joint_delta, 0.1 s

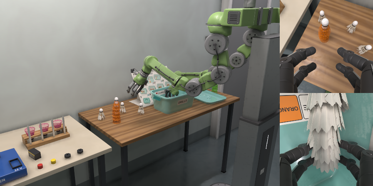R joints -15 28 15 40 8 -74 49, 673 -88 45, 37 -10 -92, 91 -15 39, 44, tips 18 -30 146, 18 30 146, -18 33 146, -18 -32 146. L joints 24 -13 57 77 148 107 -128, 562 396 252, 50 17 -85, 33 -94 0, 42, tips 19 29 146, 18 -29 147, -18 -29 146, -18 29 147. Torso joints 818. Base. Camera -711 1392 791, 73 -60 -32, -64 -77 -1

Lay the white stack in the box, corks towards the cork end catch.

R501499499500501501499502t500498500i500501500m500501500r500498500 L500500500500500501500501t500500500i500500500m500500499r500500499 B500500500
